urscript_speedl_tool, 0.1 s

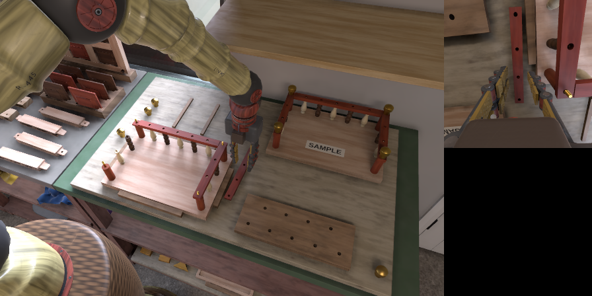R 29 749 563, 0 100 0, -91 0 41, 38. Camera 1623, -4 77 63, 100 5 0

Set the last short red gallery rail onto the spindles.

speedl(in_tool([0.000, 0.000, 0.000, 0.00, 0.00, 0.00]), a=5)
rq_move(182)
